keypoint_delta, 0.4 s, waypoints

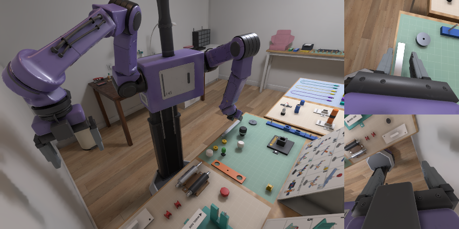R -270 285 303, 0 100 0, -87 0 -50, 94. L 367 616 881, 50 71 49, 69 1 -72, 41. Base. Camera 682, -5 53 85, 100 10 0

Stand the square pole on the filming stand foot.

R499500500 L483503484500499502499499501 B500500500
